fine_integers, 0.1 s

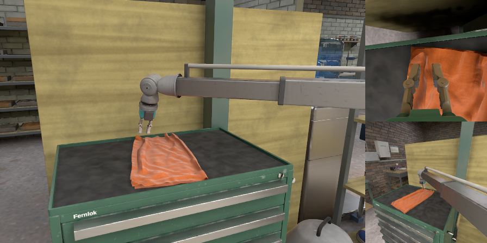R 986 660 1005, 33 3 -94, -29 -95 -12, 18. Camera 56 1113 1306, 80 -55 -25, -56 -83 0
98562,65968,100464,-29874,4692,-4983,1788

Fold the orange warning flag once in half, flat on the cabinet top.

98578,65975,101228,-29876,4692,-4984,1787
